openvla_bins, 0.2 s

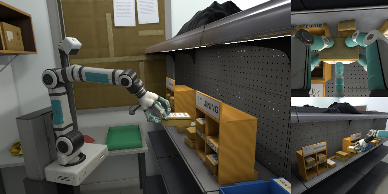R 85 97 954, 66 72 21, 57 -66 49, 54, tips 0 -31 144, 30 -11 144, 27 35 146, -18 24 143, -42 -16 146. Base. Camera 479, -6 -98 -21

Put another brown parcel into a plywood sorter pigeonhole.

117 148 100 129 127 123 64 128 128 128 128 128 128 128 128 128 128 128 128 128 128 128 128 128 128
